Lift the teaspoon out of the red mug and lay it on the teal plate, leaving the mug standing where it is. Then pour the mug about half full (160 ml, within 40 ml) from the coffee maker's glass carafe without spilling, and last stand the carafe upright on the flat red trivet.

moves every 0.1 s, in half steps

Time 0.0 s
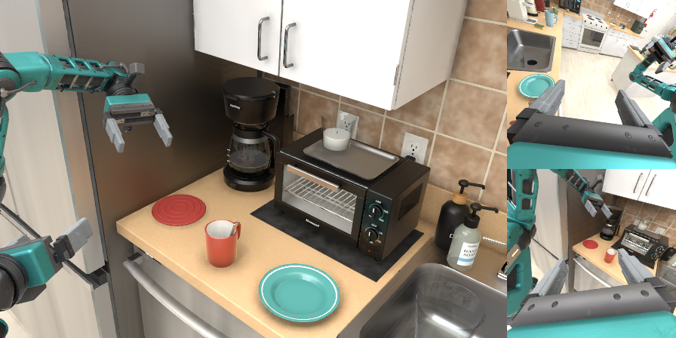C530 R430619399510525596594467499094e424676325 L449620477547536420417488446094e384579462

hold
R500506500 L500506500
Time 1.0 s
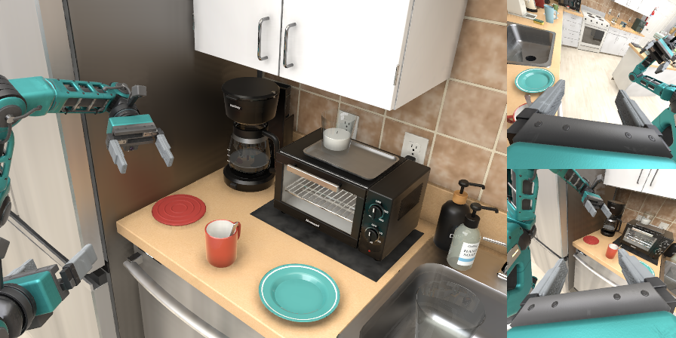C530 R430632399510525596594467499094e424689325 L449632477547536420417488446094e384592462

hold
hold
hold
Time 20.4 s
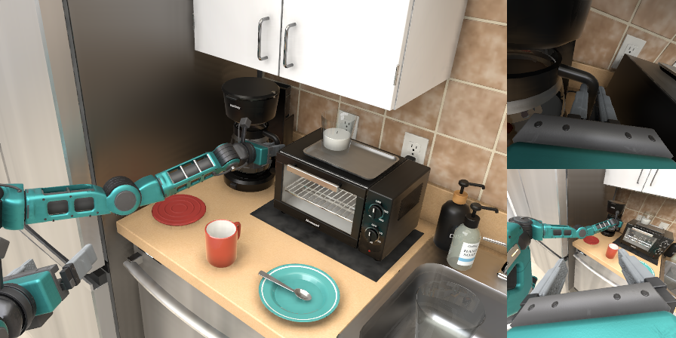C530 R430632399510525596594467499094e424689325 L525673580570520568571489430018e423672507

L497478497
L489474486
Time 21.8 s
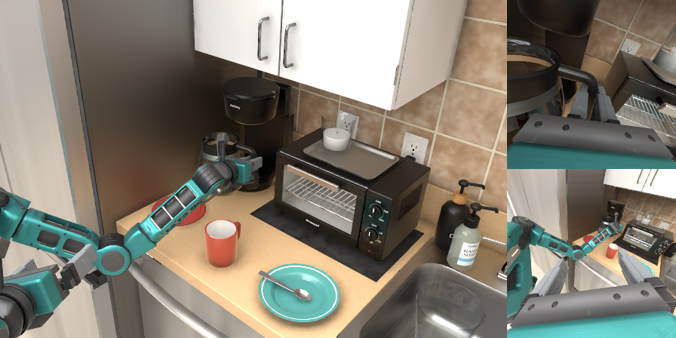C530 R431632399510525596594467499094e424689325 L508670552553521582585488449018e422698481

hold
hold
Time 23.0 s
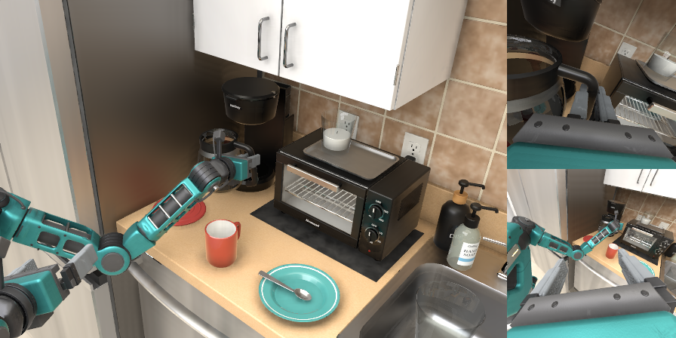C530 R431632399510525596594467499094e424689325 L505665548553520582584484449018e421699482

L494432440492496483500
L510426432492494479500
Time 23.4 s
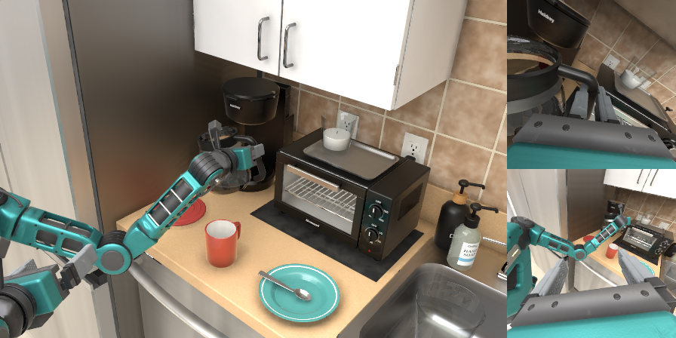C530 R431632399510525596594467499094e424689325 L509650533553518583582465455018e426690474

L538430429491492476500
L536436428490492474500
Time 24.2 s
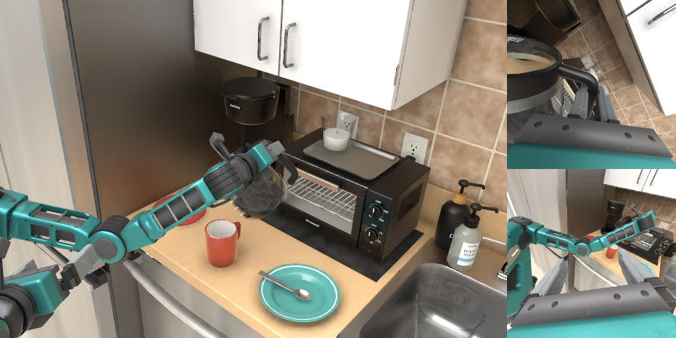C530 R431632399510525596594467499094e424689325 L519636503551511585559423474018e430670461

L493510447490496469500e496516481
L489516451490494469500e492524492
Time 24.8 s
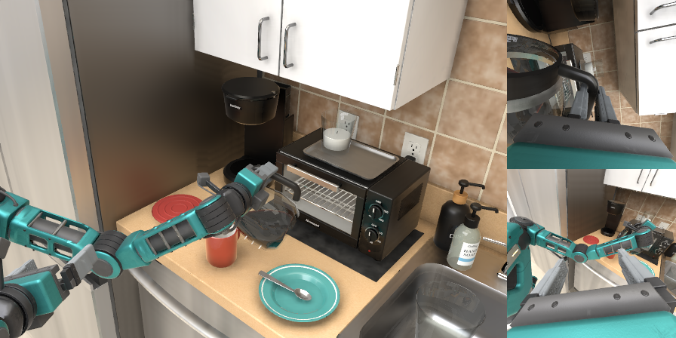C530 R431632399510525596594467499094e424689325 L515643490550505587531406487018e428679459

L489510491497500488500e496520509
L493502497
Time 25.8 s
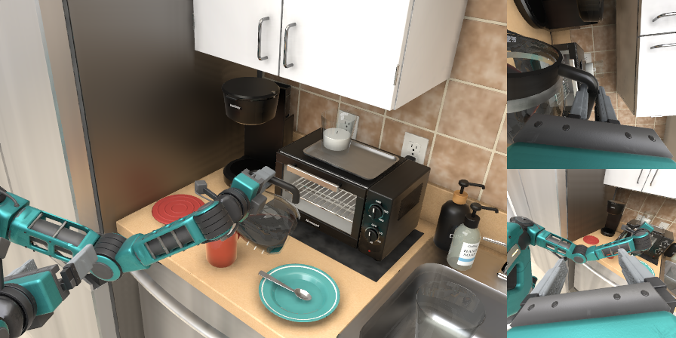C530 R431632399510525596594467499094e424689325 L514644490550503587526404489018e427682460

L496492498
hold
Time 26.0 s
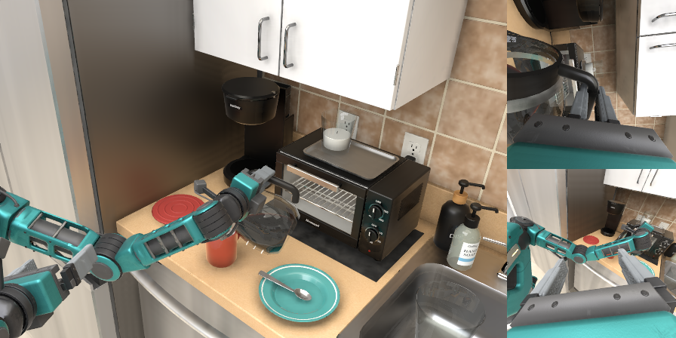C530 R431632399510525596594467499094e424689325 L514644490550503587526404489018e427682460

hold
hold
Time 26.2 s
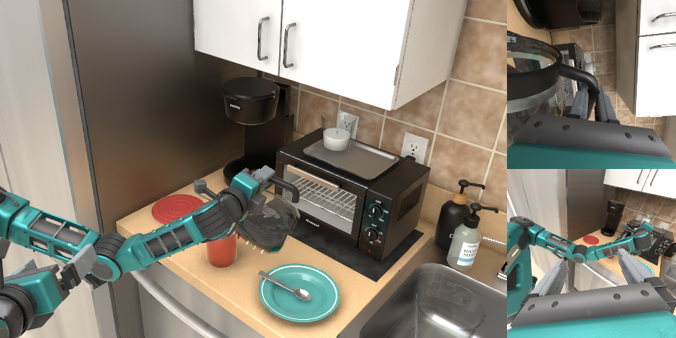C530 R431632399510525596594467499094e424689325 L514644490550503587526404489018e427682460

hold
hold
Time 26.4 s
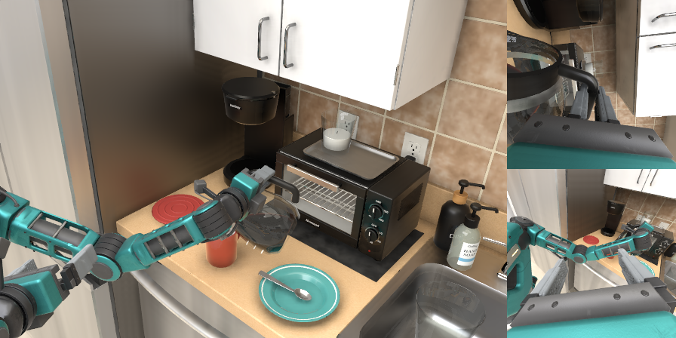C530 R431632399510525596594467499094e424689325 L514644490550503587526404489018e427682460

hold
hold
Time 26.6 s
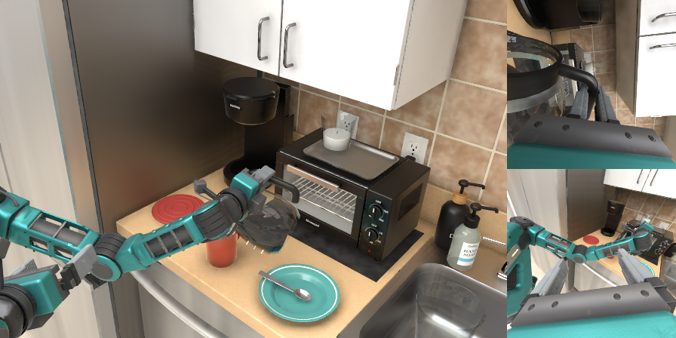C530 R431632399510525596594467499094e424689325 L514644490550503587526404489018e427682460

hold
hold
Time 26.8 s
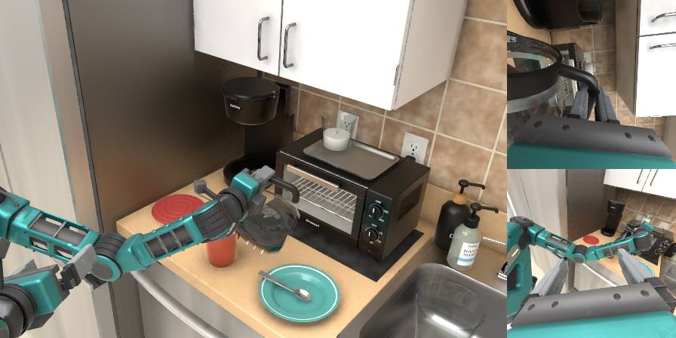C530 R431632399510525596594467499094e424689325 L514644490550503587526404489018e427682460

hold
L493494501497500492500
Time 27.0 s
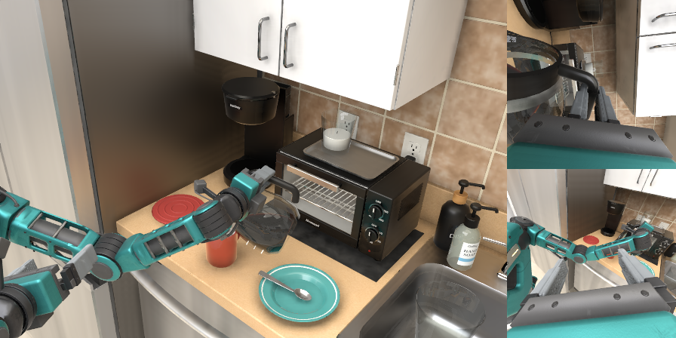C530 R431632399510525596594467499094e424689325 L514644490550503587525404489018e427682460

L486494502496500485500
L481494504495500482500
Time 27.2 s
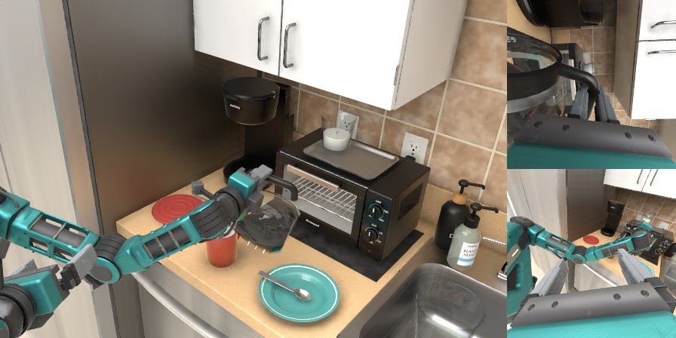C530 R431632399510525596594467499094e424689325 L512644490550502587519402492018e427684460

L477494507495500482500
L474492508496500481500
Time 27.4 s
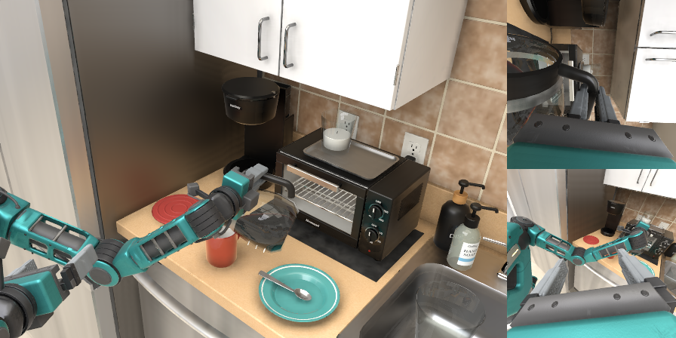C530 R431632399510525596594467499094e424689325 L510643491550501586513401494018e426686460

L473494508496500481500
L475494507496498481500
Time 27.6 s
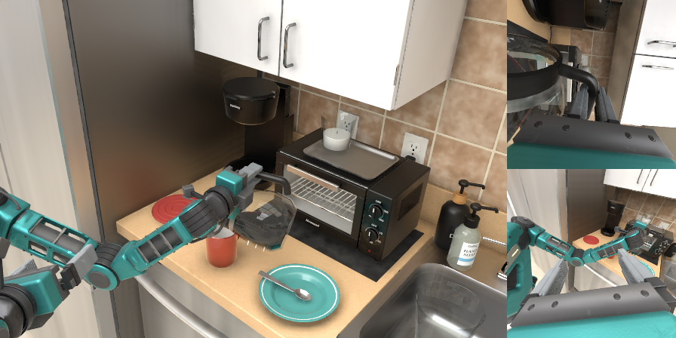C530 R431632399510525596594467499094e424689325 L507643492550500586506400496018e425690461

L478492506497498483500
L483494503497500488500
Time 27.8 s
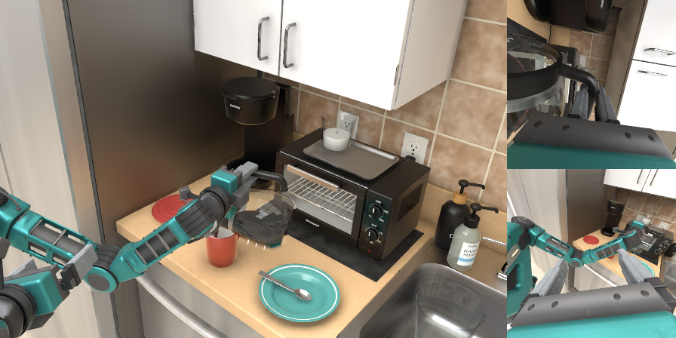C530 R431632399510525596594467499094e424689325 L505643493550498587501400498018e424691461

L488494503499500488500
L492496503500500491500
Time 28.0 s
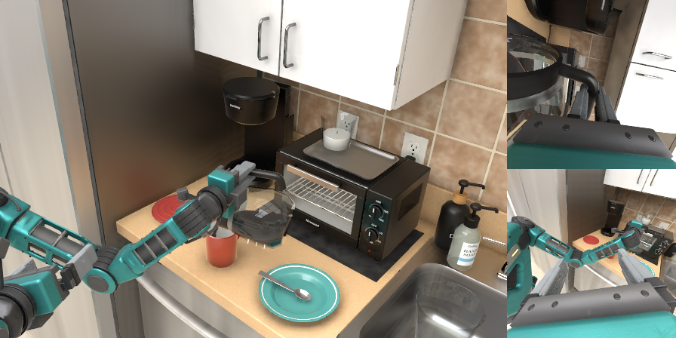C530 R431632399510525596594467499094e424689325 L504643493550497587497400498018e423693461

L496494500498500495500
L496494500
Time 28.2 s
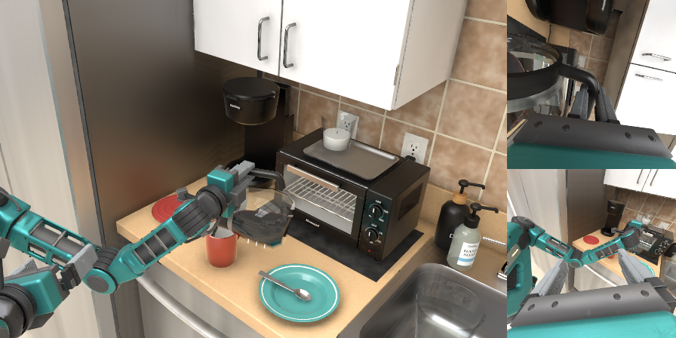C530 R431632399510525596594467499094e424689325 L503642493550498587497400499018e423693461

L496496500500500496500
L496498500
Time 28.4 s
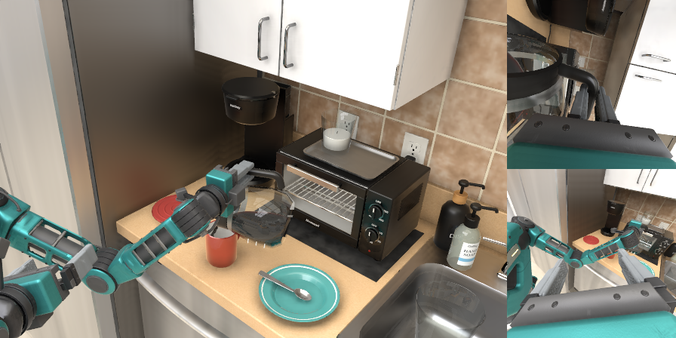C530 R431632399510525596594467499094e424689325 L503642493550497587496400499018e423693461

L496496500500500496500
L496494500500500496500
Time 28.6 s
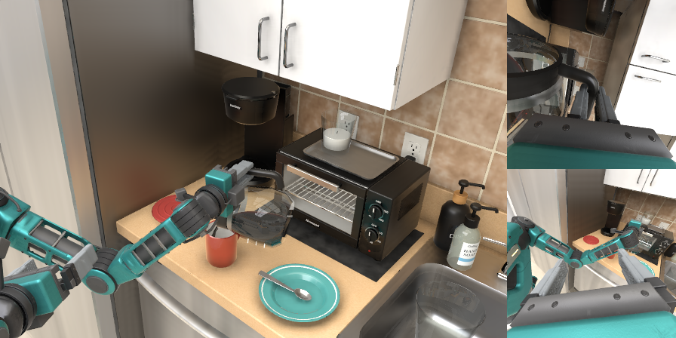C530 R431632399510525596594467499094e424689325 L503642493550497587495400500018e423694461

L496496500500500496500
L496496500500500496500
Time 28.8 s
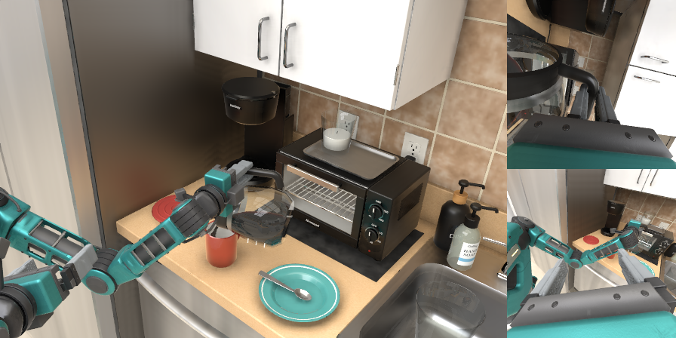C530 R431632399510525596594467499094e424689325 L502642493550497587494400500018e423694461

L496496500500500496500
L496496500500500496500
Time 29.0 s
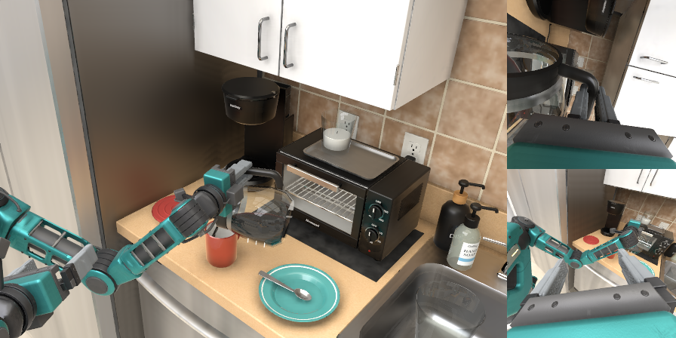C530 R431632399510525596594467499094e424689325 L502642494550496587493400500018e423694461

L497496501500500496500
L497496501498500495500
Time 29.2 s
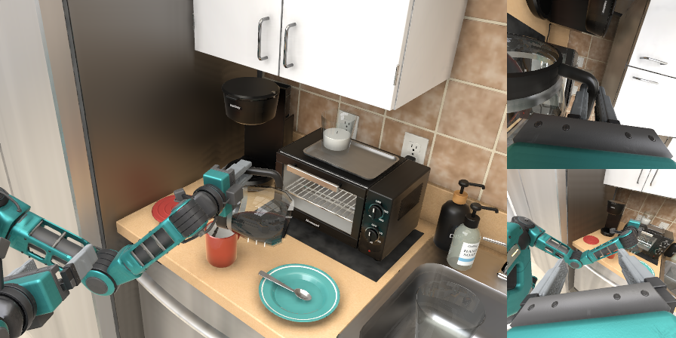C530 R431632399510525596594467499094e424689325 L502642494550496587492400500018e423694461

L496496500
L496496500500500496500
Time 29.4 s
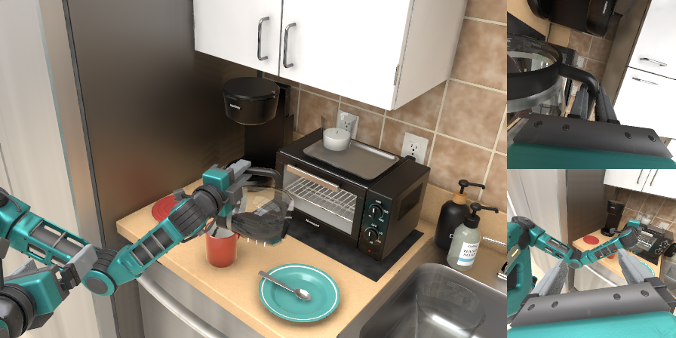C530 R431632399510525596594467499094e424689325 L501642494550497587491400501018e423694461

L496498500e500504509
L496496500500500496500
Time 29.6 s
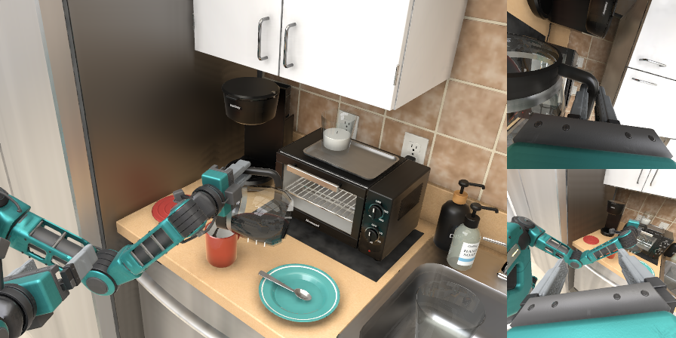C530 R431632399510525596594467499094e424689325 L501642494550496587491400501018e423695462

L496494500
L496494500500500496500
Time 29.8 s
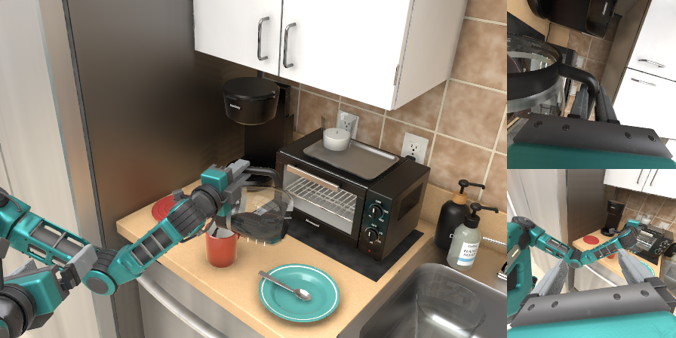C530 R431632399510525596594467499094e424689325 L501642494550496587490401501018e423695462

hold
L505498498501500503500
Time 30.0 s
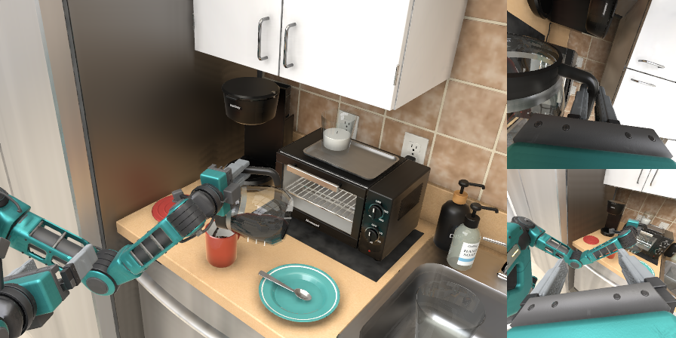C530 R431632399510525596594467499094e424689325 L501642494550496587490401501018e422695462

L515500496504500511500
L526502490505500518500
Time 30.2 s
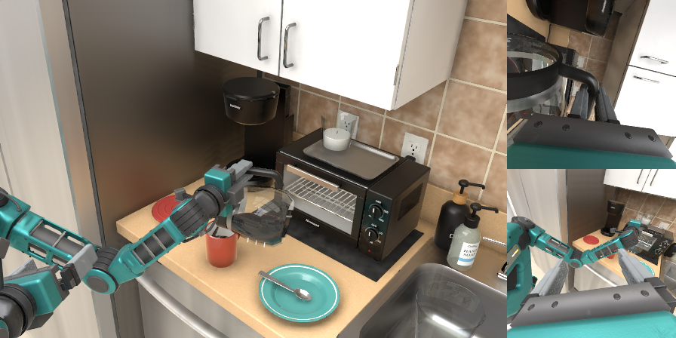C530 R431632399510525596594467499094e424689325 L503642493550497587496400499018e423694462

L536504488509500524500
L541502486509500528500
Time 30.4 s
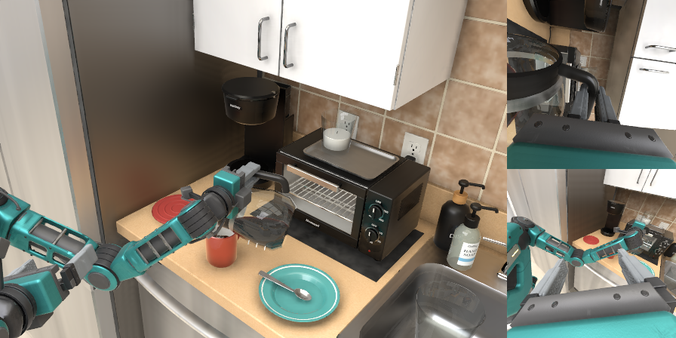C530 R431632399510525596594467499094e424689325 L507643492550499587507400495018e425690461

L544500485510502531500
L544498485510502533500
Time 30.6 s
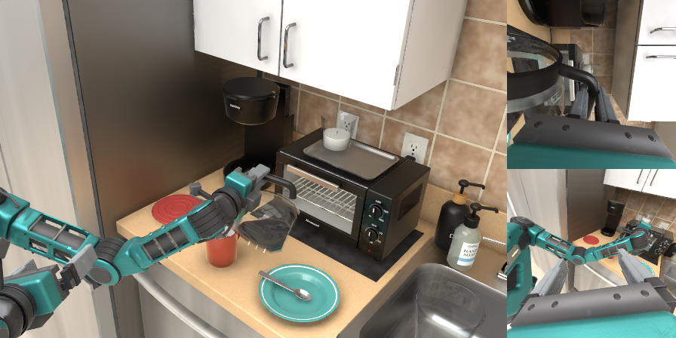C530 R431632399510525596594467499094e424689325 L513643490550502587520402491018e426685460

L541496486510500533500
L537494486509500528500
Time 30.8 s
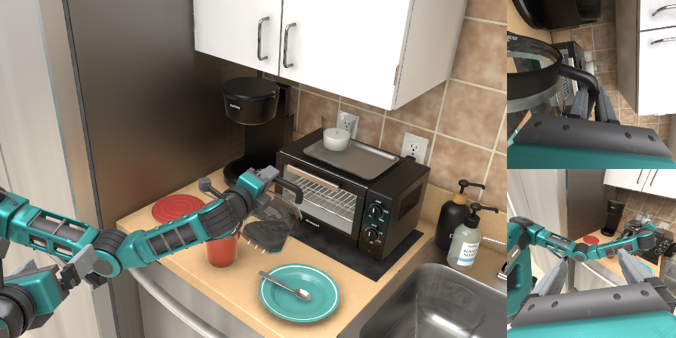C530 R431632399510525596594467499094e424689325 L517643489549506587532406488018e428678459

L532494488509502524500
L526496492507502518500
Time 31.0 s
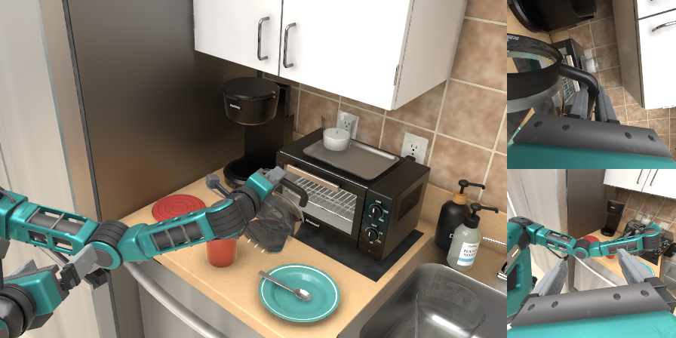C530 R431632399510525596594467499094e424689325 L521643488549507587540410485018e429671458

L516496494505500513500
L506496496503500508500
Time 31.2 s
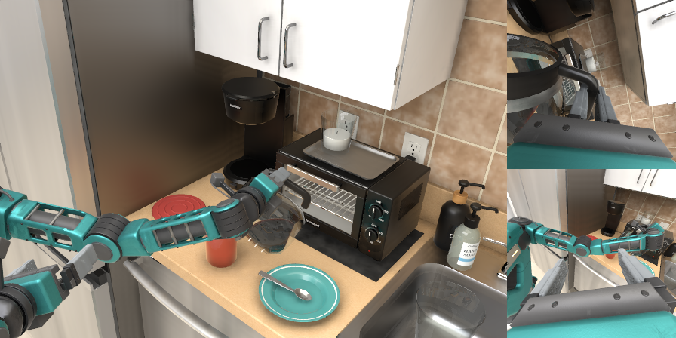C530 R431632399510525596594467499094e424689325 L522643487548508587544412484018e430667458

L501496498
hold
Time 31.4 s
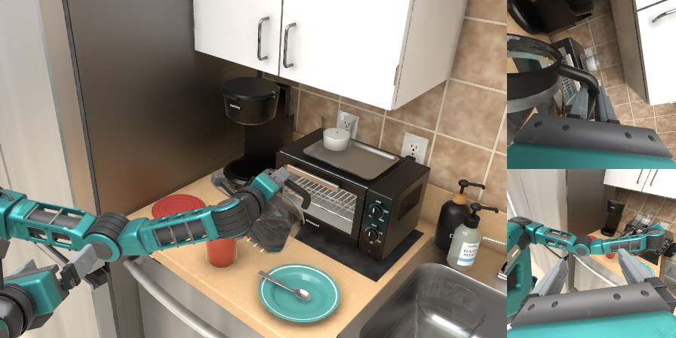C530 R431632399510525596594467499094e424689325 L522643487548508587544412484018e430666457

hold
hold
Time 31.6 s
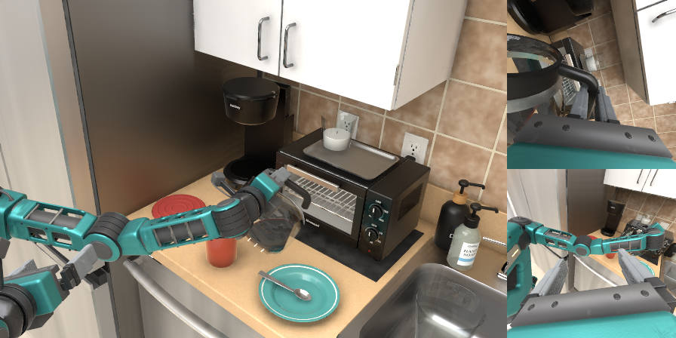C530 R431632399510525596594467499094e424689325 L522643487548508587544412484018e430666457

L498496499501500503500
hold
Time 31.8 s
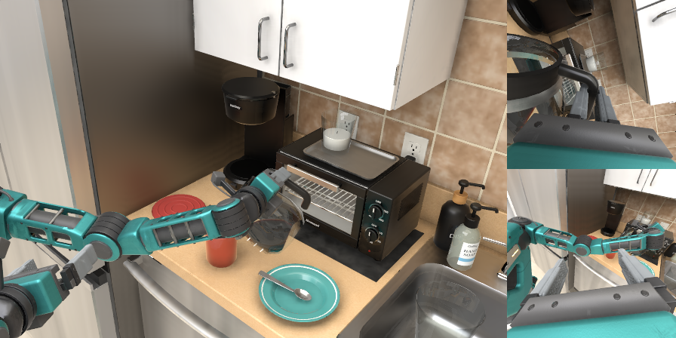C530 R431632399510525596594467499094e424689325 L522643487548509587545412483018e430666457

hold
hold
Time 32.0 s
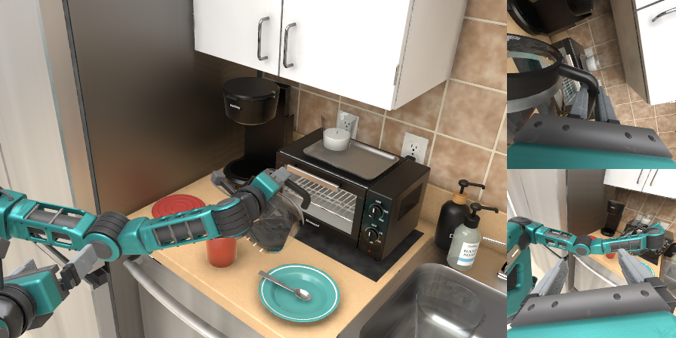C530 R431632399510525596594467499094e424689325 L522643487548509587545412483018e430665457

L498490504504500506500
L499480508507500514500
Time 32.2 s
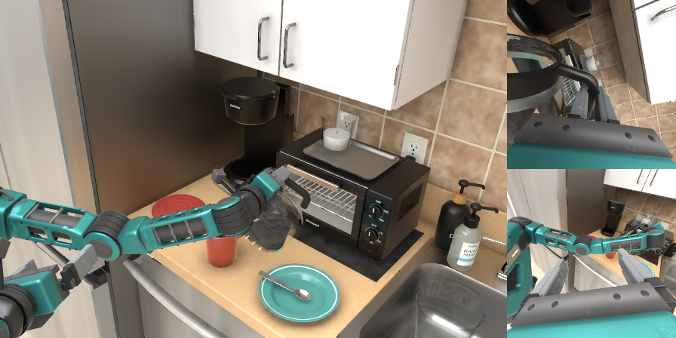C530 R431632399510525596594467499094e424689325 L522642487548509587548414482018e430665457

L498468514507500523500
L496464518509500528500
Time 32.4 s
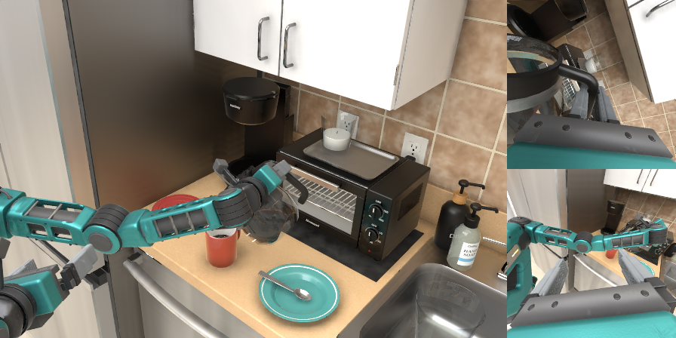C530 R431632399510525596594467499094e424689325 L522638489547511588557420480018e430661458

L492466523510500531500
L487474529510500533500
